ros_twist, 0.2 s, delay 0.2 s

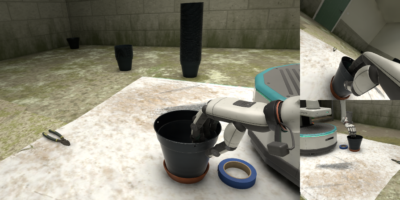R 429 318 158, 39 -18 -90, 82 -38 43, 19, tips 21 46 176, 30 87 178, 6 86 178, -18 88 172, -39 91 155. Camera 355 817 503, 39 -84 -39, -92 -40 -5

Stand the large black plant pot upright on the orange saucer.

twist: {linear: {x: -0.017, y: 0.011, z: 0.074}, angular: {x: 0.00, y: 0.00, z: 0.00}}
gripper: {position: 0.028}
thumb: {thumb_x: 0.000, thumb_y: -0.007, thumb_z: 0.000}
index: {index_x: 0.000, index_y: 0.001, index_z: 0.004}
middle: {middle_x: 0.000, middle_y: 0.000, middle_z: 0.000}
ring: {ring_x: 0.000, ring_y: 0.004, ring_z: -0.004}
little: {little_x: 0.000, little_y: 0.002, little_z: 0.000}
